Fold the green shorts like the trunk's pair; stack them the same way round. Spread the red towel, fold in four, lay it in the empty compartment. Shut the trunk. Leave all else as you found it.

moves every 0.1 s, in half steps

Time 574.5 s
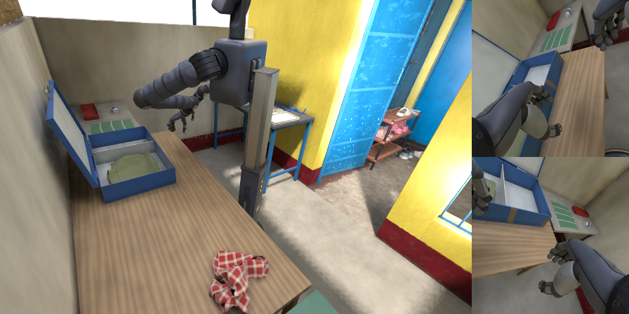C531 R429656629500600500401500517050t515514625i521579626m504579625r487580621l472582609e517584663 L423656580500600500595500469050t515485624i521421625m504421625r487421621l472419609e401587507

L500500500 B495500426
B495500431
B496500437
B496500443
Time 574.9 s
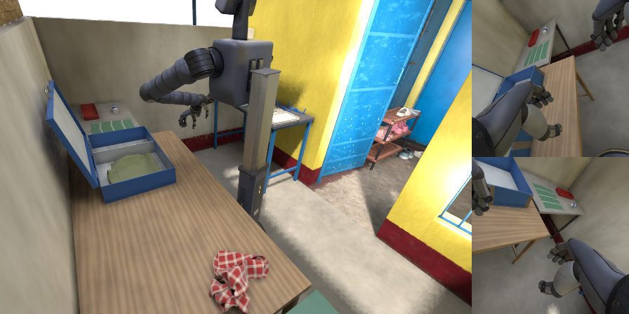C531 R452657643500600500407500537050t515514625i521579626m504579625r487580621l472582609e546585658 L436656597500600500587500451050t515485624i521421625m504421625r487421621l472419609e400587530

L499500498 B497500450
R499500498501500498500 B497500458
B498500467
R496500499 B498500477
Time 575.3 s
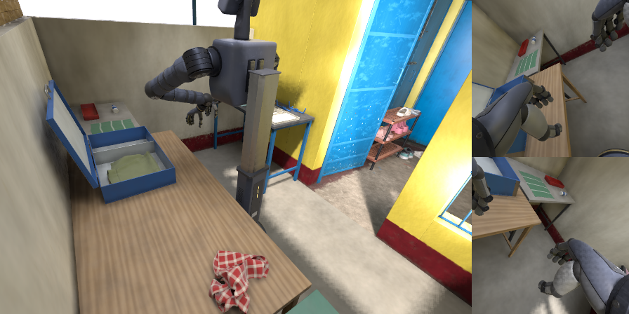C531 R465657648500600500412500547050t515514625i521579626m504579625r487580621l472582609e563585652 L444657604500600500581500441050t515485624i521421625m504421625r487421621l472419609e402587544

B499500486
L497500497 B498500495
B491500499
R499498498 B478500501
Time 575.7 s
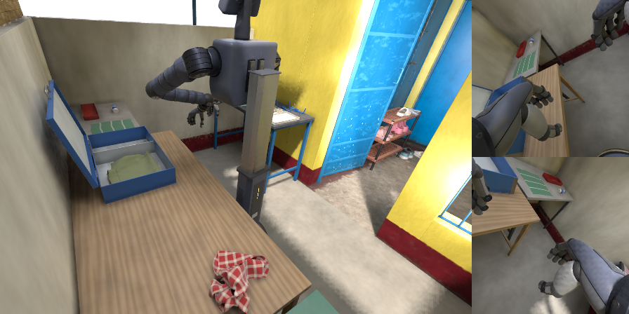C531 R469657648501600499413501549050t515514625i521579626m504579625r487580621l472582609e567585649 L447657604500600499580500439050t515485624i521421625m504421625r487421621l472419609e403587545

B464500500
B453500499
B445500498
B441500498
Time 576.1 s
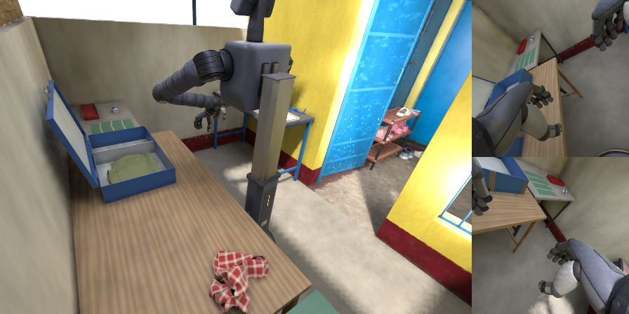C531 R484656631500600500413500549050t515514625i521579626m504579625r487580621l472582609e579585635 L462656587500600500580500439050t515485624i521421625m504421625r487421621l472419609e415586530

B440500498
R497502503 B444501498
B452500499
B463500501
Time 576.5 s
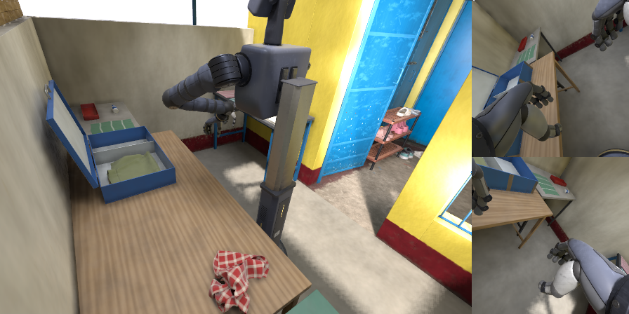C531 R499656614500600500413500549050t515514625i521579626m504579625r487580621l472582609e596585617 L477656570500600500579500439050t515485624i521421625m504421625r487421621l472419609e431587513

B476500501
hold
B499500504
B501500511
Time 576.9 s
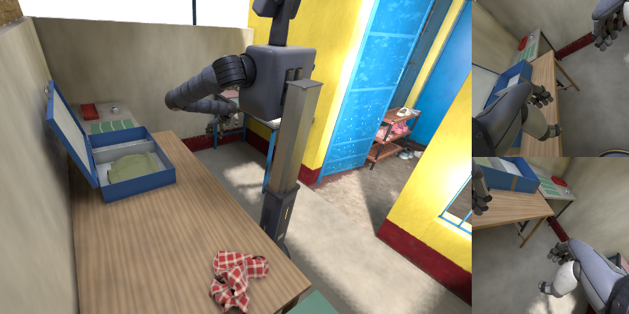C531 R501657611500600500413500549050t515514625i521579626m504579625r487580621l472582609e600585612 L479657567500600500580500439050t515485624i521421625m504421625r487421621l472419609e436587508

B499500520
B499500527
R502496492 B498500534
R499498496 B498500540
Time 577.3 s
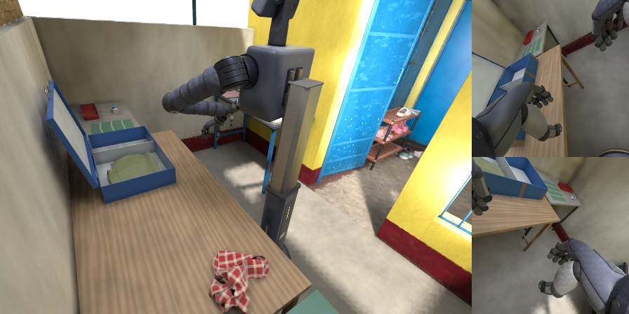C531 R492656606500600500409500541050t515514625i521579626m504579625r487580621l472582609e591585616 L474656560500600500585500447050t515485624i521421625m504421625r487421621l472419609e435587499

L498500499500498500500 B497500547
L498502501 B498500552
R498500499 B497500558
B497500563
